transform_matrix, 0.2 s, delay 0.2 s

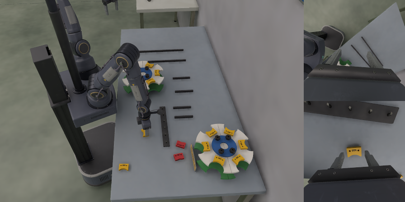R 241 -408 864, 0 0 -100, -20 -98 0, 65. L 365 386 1222, 0 1 -100, 92 39 0, 81. Base. Camera -81 -1185 2036, 29 61 -74, 90 -44 -1
right matrix: 0.980 -0.199 0.001 0.241 -0.199 -0.980 -0.001 -0.408 0.002 0.000 -1.000 0.864; gripper: 0.065
left matrix: -0.392 0.920 -0.002 0.365 0.920 0.392 0.005 0.386 0.006 0.000 -1.000 1.222; gripper: 0.081
base: 0.000 0.000 0.000

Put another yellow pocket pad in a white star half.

right matrix: 0.979 -0.203 0.001 0.240 -0.203 -0.979 -0.001 -0.407 0.001 0.000 -1.000 0.857
left matrix: -0.392 0.920 -0.002 0.365 0.920 0.392 0.006 0.386 0.006 0.000 -1.000 1.222
